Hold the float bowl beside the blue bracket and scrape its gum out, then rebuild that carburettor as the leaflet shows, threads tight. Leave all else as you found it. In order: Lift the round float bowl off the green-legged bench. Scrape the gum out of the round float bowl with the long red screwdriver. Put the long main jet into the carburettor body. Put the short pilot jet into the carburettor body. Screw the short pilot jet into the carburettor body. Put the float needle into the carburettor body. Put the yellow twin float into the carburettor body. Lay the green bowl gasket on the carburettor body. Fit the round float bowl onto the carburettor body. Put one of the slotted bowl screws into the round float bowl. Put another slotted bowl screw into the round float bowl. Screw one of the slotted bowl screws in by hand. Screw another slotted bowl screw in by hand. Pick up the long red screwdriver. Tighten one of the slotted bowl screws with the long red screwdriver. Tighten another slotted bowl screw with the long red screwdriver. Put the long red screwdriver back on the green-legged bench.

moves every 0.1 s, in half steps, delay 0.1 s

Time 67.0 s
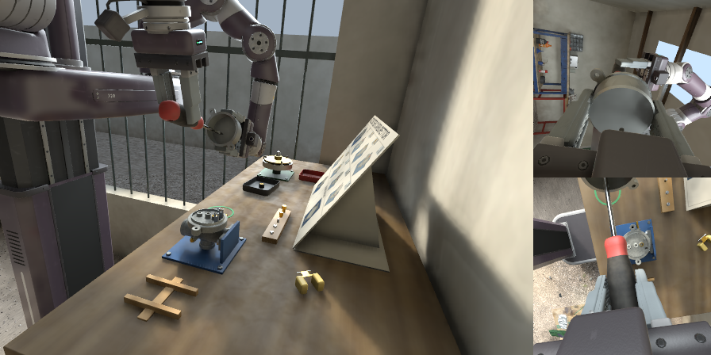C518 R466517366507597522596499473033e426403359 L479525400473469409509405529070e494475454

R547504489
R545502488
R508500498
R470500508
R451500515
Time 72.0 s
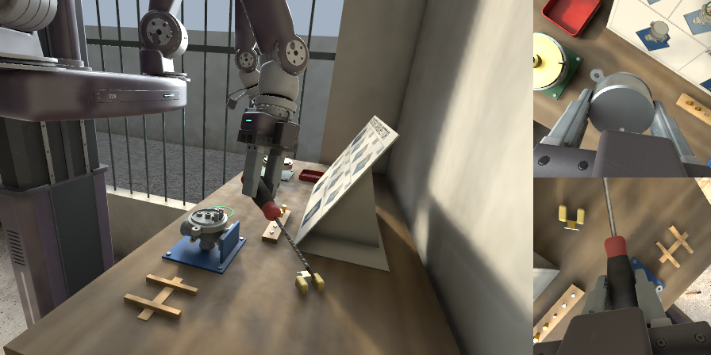C518 R501549357489595471414476455033e470438371 L507538461533594502503501400070e472417458

R512590501471582472500 L441500547506526551500
R510586500473574472500 L452498537500520539500
R507580500477562474500 L466496528496514527500
R504570501480550476500 L477496516497508518500
R500554500487532484500 L485498507
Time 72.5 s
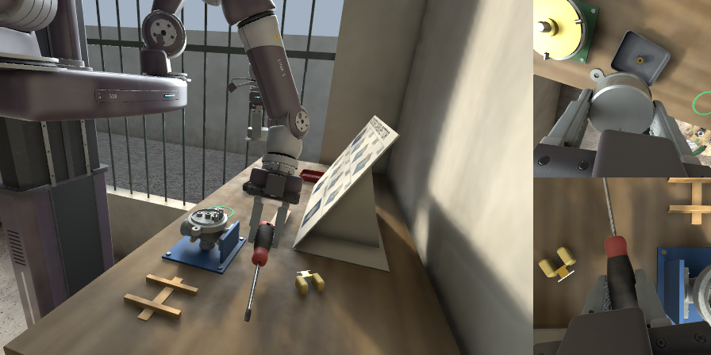C518 R505572358486588456402495520033e477463377 L496539470501600500486500401070e474415465

R498538499492518490500
R497524498496510495500
R497514498 L499496497
hold
hold
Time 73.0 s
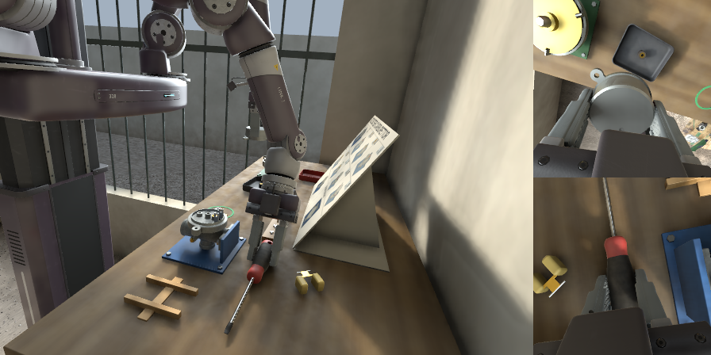C518 R505578358486587453404500529033e477470378 L496539471500600500486500401070e474415465

hold
R498504499501500498511 L498498499
hold
hold
R497500498
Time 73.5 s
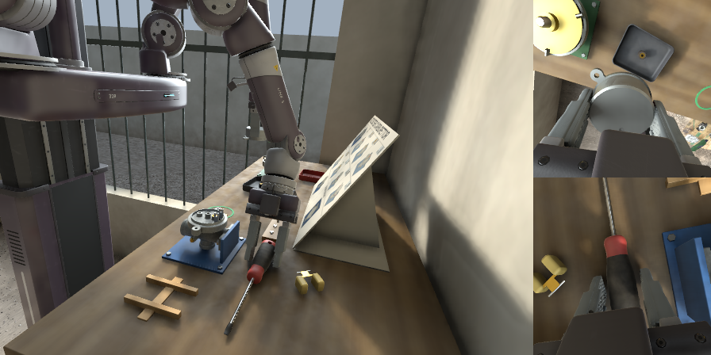C518 R505578358486587453404500529044e477470378 L496539471500600500486500401070e474415465

R497496501
R499488504
R503476514505490503500
R506466526511472508500
R510462548522448513500
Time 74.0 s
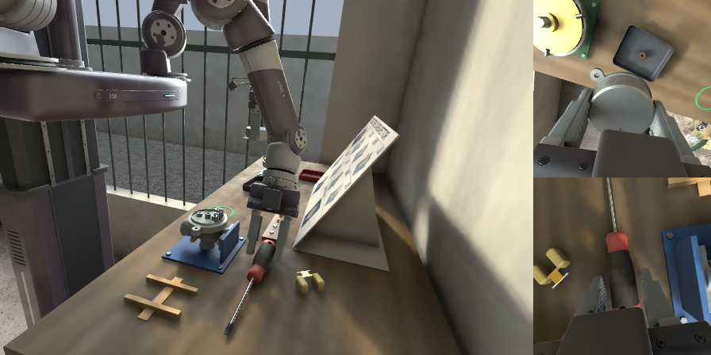C518 R506574361488589456402497520044e477465380 L496539471500600500486500401070e474415465

R515466574532424517500
R520474597535410520500
R527478619536398518500
R526484630537394516500
R524486634535392512500
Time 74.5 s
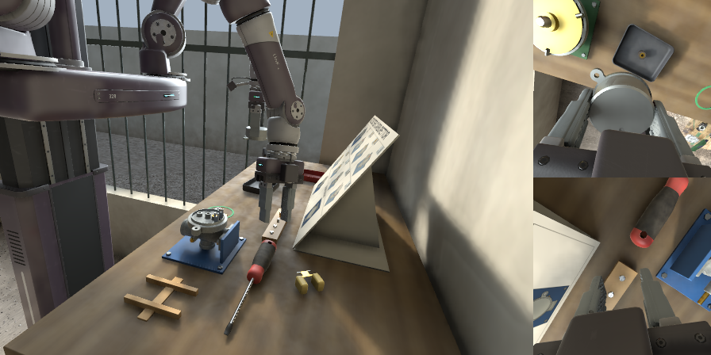C518 R512568385499598478418487445044e474456385 L496539471500600500486500401070e474415465

R522490620530404509500
R518498597524428504500
R511506568518454503500
R505512535509480501500
R501510513
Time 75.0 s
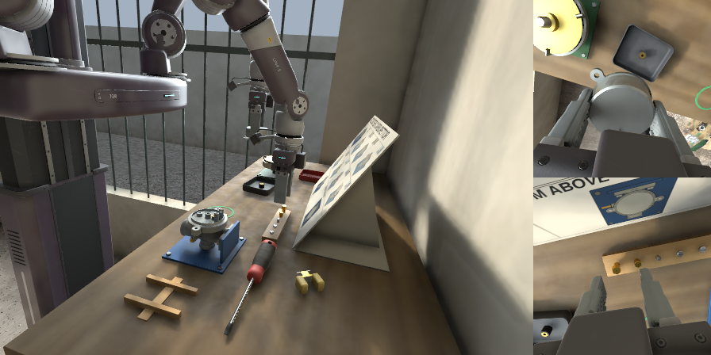C518 R517568412500600500472500404044e474460394 L496539471500600500486500401070e474415465

hold
hold
R498498499500500500500
hold
hold
R503510495500500500482
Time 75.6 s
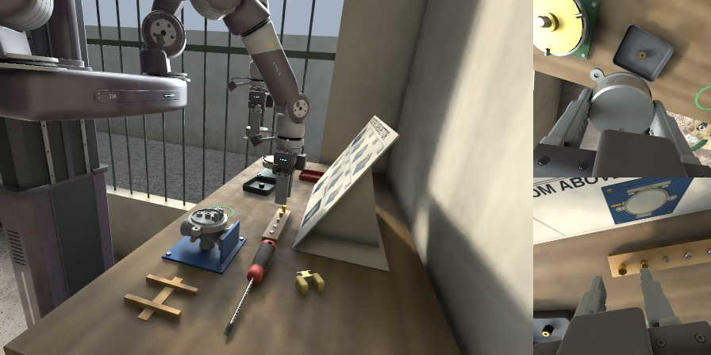C518 R517569412500600500472500404044e474461394 L496539471500600500486500401070e474415465

R507522493
R506522495
R501518498
hold
hold
